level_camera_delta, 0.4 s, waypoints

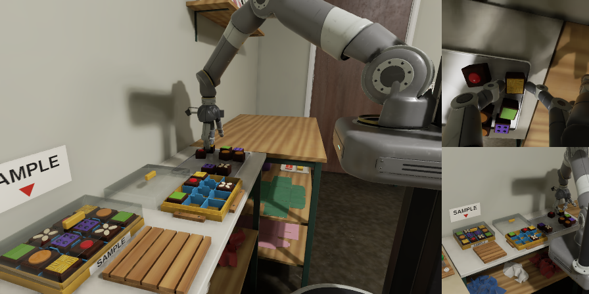R -51 294 1056, 0 100 4, 20 -4 98, 39, tips 0 -33 176, 30 124 157, 0 30 178, -30 122 160. Camera 336, 0 28 96, 100 0 0

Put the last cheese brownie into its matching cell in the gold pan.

R500494500500500500483t500504499i500492507m500493499r500495504
